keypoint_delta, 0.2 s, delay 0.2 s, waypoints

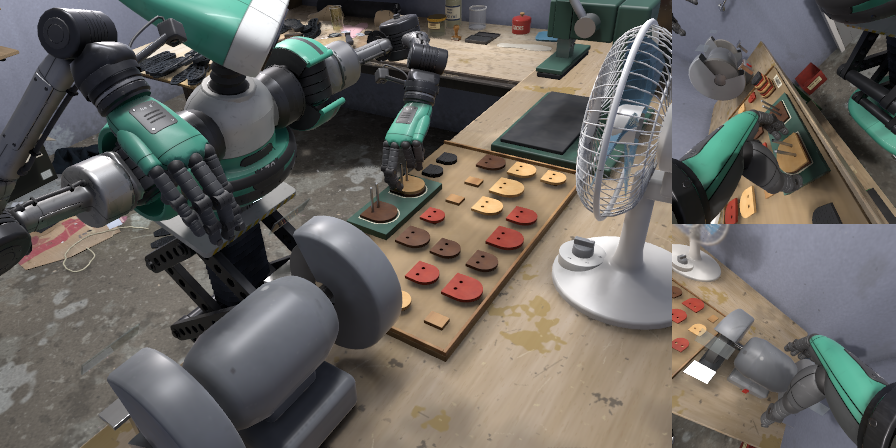R -196 347 557, -1 100 0, 79 1 -62, 96, tips 15 -12 123, 21 106 124, 4 106 125, -13 107 122, -28 104 102. L 79 579 989, 11 99 -9, 62 0 78, 66, tips 15 -5 124, 24 -86 125, 6 -86 126, -10 -41 57, -22 -41 52. Base. Camera 637, -6 57 82, 99 11 0

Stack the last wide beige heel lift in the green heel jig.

R500500500501501500501499500 L587492490506499509494499492t500505500i500494500m500494500r500501506l501501505 B501500500
